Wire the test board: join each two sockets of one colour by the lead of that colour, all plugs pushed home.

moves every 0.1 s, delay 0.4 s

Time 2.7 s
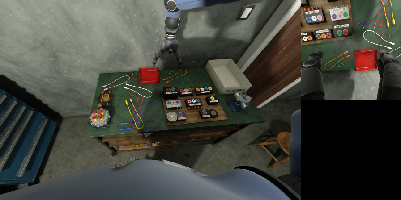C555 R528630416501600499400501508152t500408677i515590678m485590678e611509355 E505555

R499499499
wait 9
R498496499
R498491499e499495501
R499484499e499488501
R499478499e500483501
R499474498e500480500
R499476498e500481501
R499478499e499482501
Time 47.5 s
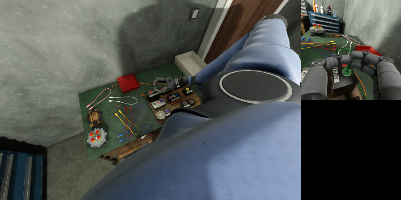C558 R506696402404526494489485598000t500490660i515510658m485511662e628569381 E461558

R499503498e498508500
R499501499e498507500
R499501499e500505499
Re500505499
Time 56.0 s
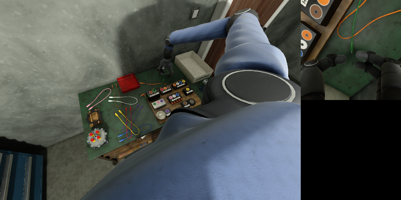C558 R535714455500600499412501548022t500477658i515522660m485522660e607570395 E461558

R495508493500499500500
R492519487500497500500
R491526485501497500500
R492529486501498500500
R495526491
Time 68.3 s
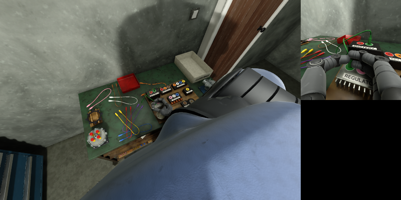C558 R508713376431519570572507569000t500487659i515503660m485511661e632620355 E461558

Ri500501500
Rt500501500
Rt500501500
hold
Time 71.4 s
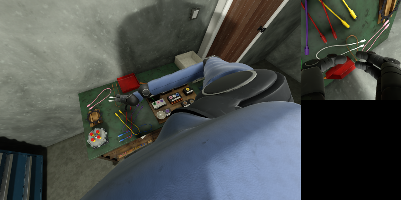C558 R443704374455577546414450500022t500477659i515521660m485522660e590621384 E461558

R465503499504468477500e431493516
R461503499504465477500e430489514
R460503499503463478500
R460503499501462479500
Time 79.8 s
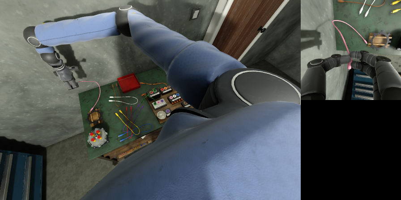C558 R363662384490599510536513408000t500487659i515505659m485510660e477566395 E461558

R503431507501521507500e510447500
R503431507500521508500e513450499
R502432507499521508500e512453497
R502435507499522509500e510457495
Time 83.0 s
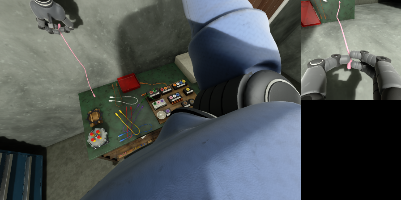C558 R384582408460582541409470472000t500487660i515506660m485510660e518499401 E461558

R554503519493517515500e570536507
R557504521493516515500e572535501
R557504521494516515500e575532495
R555503519494515515500e574531489
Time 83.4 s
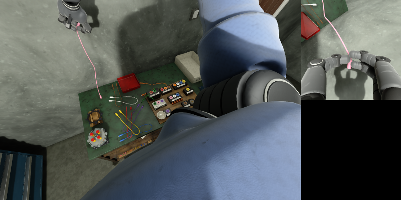C558 R404583416454575548416446504000t500487660i515504660m485510661e542506405 E461558

R555503519493515515500t500512492i500494496m500489495e575532484
R554503519493514515500t500508495i500496498m500492497e574534479
R553504520493513515500t500507495i500497498m500493497e574533473
R553505521493512515500e571532468
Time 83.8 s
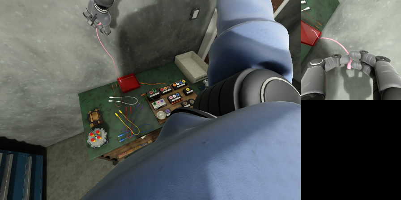C558 R428586426449568552435430529000t500487660i515504660m485510661e573519406 E461558

R554504521493512516500t500508495e568532464
R554504521493512516500e566531459
R554505522493512516500e561526455
R555504522493511517500
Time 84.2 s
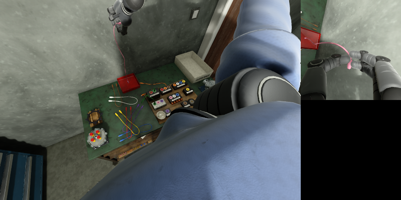C558 R452588436446562556461422549000t500487660i515505660m485510661e604532397 E461558

R558504523493511517500
R563504525492511518500m500492497
R564504525492510518500m500493497
R564505525492510518500m500492497e538518448
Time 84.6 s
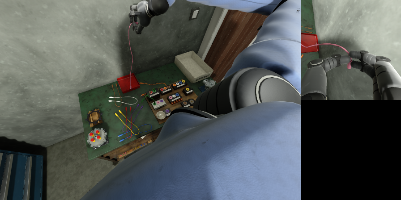C558 R473590445443556560488422561000t500487660i515505660m485510661e631544380 E461558

R559504522492509518500m500493497e532517453
R554503519492509517500e524515460
R546503515492508516500
R540503511492508516500
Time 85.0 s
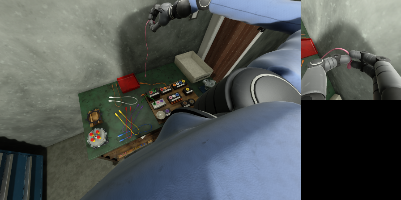C558 R504593459439547564523434571000t500487660i515505660m485510661e653554358 E461558

R536502508492507516500
R532503506493506516500
R529507504493506515500
R525514501494505513500e506512483
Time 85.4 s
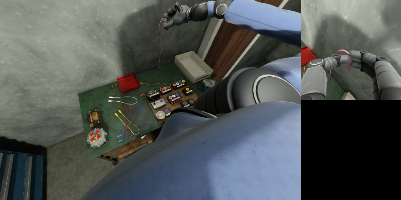C558 R526595468436540566547453574000t500487660i515505660m485510661e664560340 E461558

R518526497494505512500e506512484
R509535492494504512500e503509490
R499533490495504512500e500507497
R492526490495504510500e499508500
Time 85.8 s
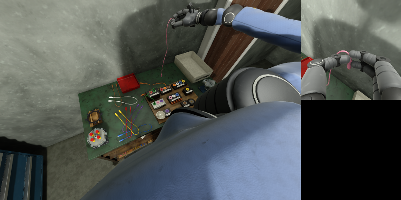C558 R540598471434533568563475573000t500487660i515505660m485510661e669563330 E461558

R493513493497502506500e499505501
hold
R499499498
hold
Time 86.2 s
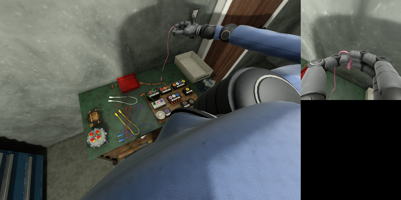C558 R543610469433527569570491571000t500487660i515505660m485510661e670567325 E461558

hold
hold
R499498499
hold
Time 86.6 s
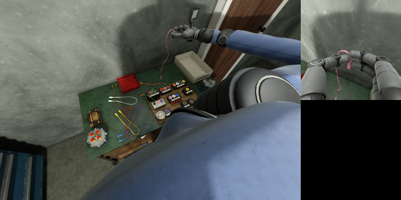C558 R542615468433526570571497570000t500487660i515505660m485510661e670569326 E461558

R499498499
hold
hold
hold
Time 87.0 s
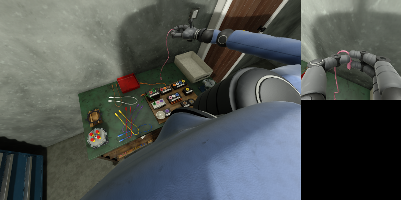C558 R542615468433526570571497570000t500487660i515505660m485510661e670569326 E461558

hold
hold
hold
hold
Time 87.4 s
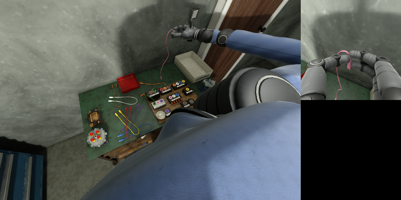C558 R541615468433526570571497570000t500487660i515505660m485510661e670568326 E461558

hold
hold
Re500492503
Re500485505
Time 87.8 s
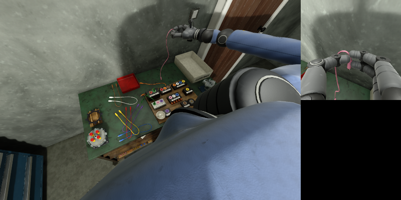C558 R541615468433526570571497570000t500487660i515505660m485510661e670568326 E461558

Re499485506
R500497498e499486505
Re499489504
Re500489503
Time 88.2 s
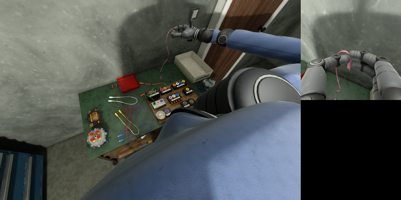C558 R541614468433526569571497570000t500487660i515505660m485510661e670567327 E461558

Re499490504
Re498488506
Re497488507
Re499490504
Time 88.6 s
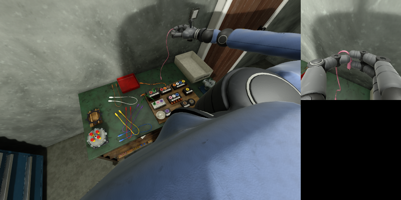C558 R542614468433526569571497570000t500487660i515505660m485510661e670561328 E461558

Re499489504
R500498498e499490504
Re498491505
hold
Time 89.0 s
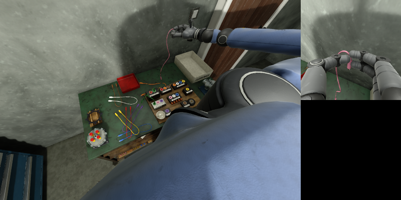C558 R541614468433526569571497570000t500487660i515505660m485510661e669556330 E461558

Re497489505
R500498498e496487507
Re498490504
Re498492504
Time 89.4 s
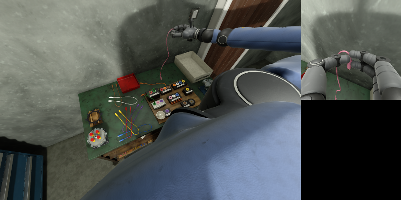C558 R541615468433526569571497570000t500487660i515505660m485510661e668552332 E461558

Re498491504
R501502488
R504508472
R507512457500500499500
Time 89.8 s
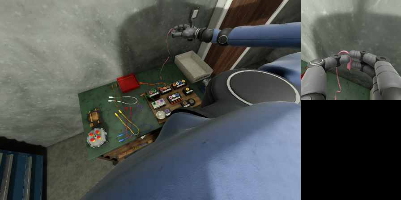C558 R542614468433526569571497570000t500487660i515505660m485510661e668546333 E461558

R509517447
R509520443499500499500
R508521443
R506524444499500499500t500509494i500495497m500491496
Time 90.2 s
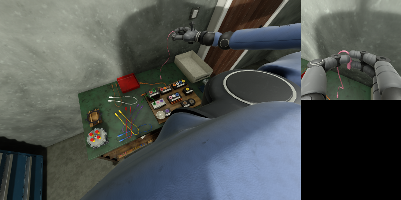C558 R543617460433526570571497570000t500487660i515505660m485510661e669543331 E461558

R504527447498499499500t500511493i500494496m500490495e505496485
R501532450498499499500
R497537453499499499500t500513491i500493495m500489494
R494539459499500499500t500514491i500492495m500488494
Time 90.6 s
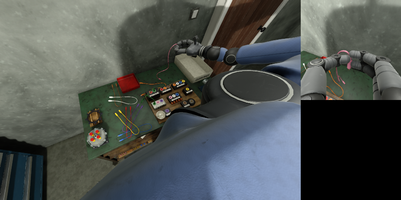C558 R546625439434528570572497570000t500487660i515505660m485510661e672538320 E461558

R492535470499500499500t500510493i500495496m500490495e490509529
R490534475t500507495i500497498m500493497e488512534
R490538477t500508495e486518538
R490541477e480525546
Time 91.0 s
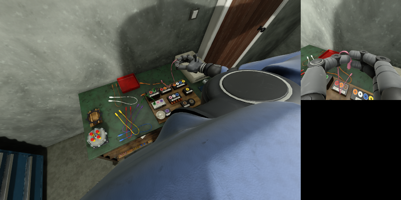C558 R547642415434531569571497570000t500487660i515504660m485510661e673538318 E461558

R492541478t500508495e475527551
R496536483501500500500t500509494i500496497m500492496e470524551
R498532487t500510494i500495497m500491496e466524551
R498531490t500511493i500494496m500490495e463527550
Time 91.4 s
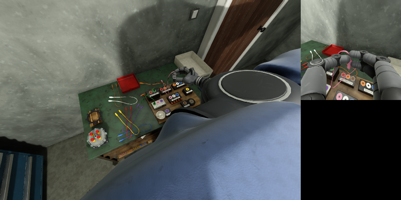C558 R544658403434532568571497570000t500487660i515505660m485510661e668544332 E461558

R498532491501500501500t500513491i500493495m500489494e460534547
R499533492503500502500t500514491i500492495m500488494e458541543
R500533493503501502500e458545536
R500532493502501502500e465545524
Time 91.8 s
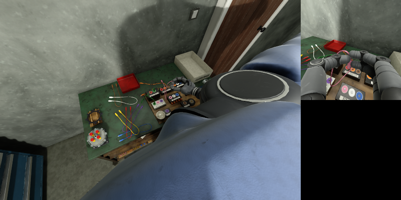C558 R542673397434531568571497570000t500487660i515505660m485510661e655555354 E461558

R500526495e481534509
R501521497t500513491e494525498
R501520497t500513492i500493496e497521496
R500520498t500509494i500496497m500491496e497520496
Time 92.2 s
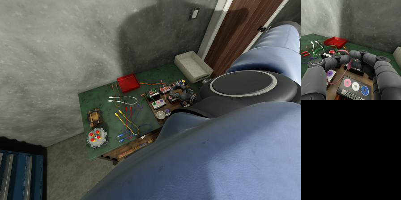C558 R542690393433527569571497571000t500487660i515504659m485510661e638571372 E461558

R499519499t500507495i500497498m500493497e496518497
R500516499e497515497
R500508499500500500500
Rt500508495
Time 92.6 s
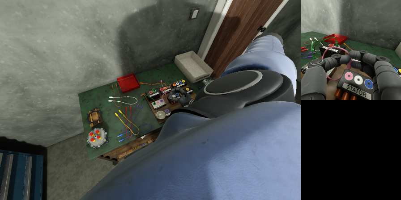C558 R543701392433526569571497570000t500487660i515504660m485510661e633584374 E461558

hold
hold
hold
hold
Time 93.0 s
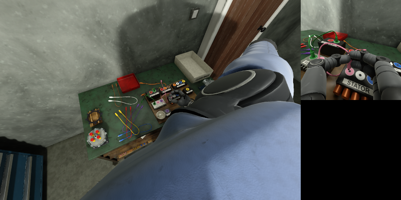C558 R543707392433526569571497570000t500487660i515505660m485510661e631590373 E461558

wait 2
R499502500502500498500
R499506501503499497500e500505498
R499506501e502505496
R500504500e502504496
R499503500e502503497
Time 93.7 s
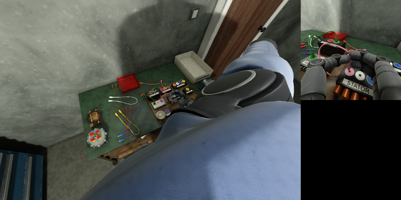C558 R543706392433526569571497570000t500487660i515505660m485510661e631590373 E461558

R499502500e503502497
Re503502496
R499500499t500509494i500495497m500492496
R500501498t500510494m500491496e503502496
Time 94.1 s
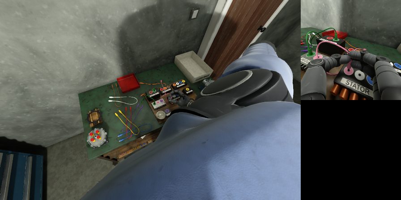C558 R542710393433526570571494571000t500487660i515505660m485510661e632592372 E461558

R502502496t500509494m500492496e505503494
R504501494t500508495i500496498m500492497e505502495
R504501494t500506497i500498499m500494498e504502496
R504501495t500505497i500499499m500495498
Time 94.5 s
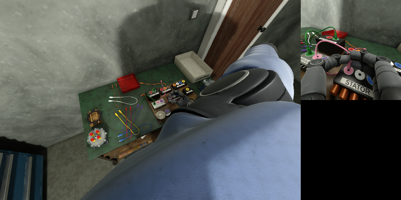C558 R542710394433526570571494570000t500487660i515505660m485510661e633593371 E461558

hold
hold
hold
R501501496501500501500t500506496i500498499
